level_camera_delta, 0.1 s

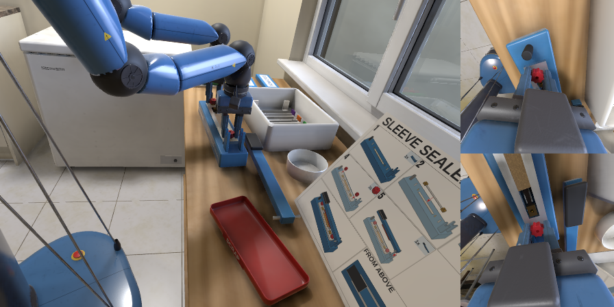R 45 391 715, 0 100 0, 99 0 15, 27. L -18 391 950, 0 100 0, 97 0 -25, 27. Base. Camera 1255, 6 54 84, 99 -11 0

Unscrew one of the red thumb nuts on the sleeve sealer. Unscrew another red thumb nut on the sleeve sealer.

R500500500500445500473 L501499501500445500473 B500500500
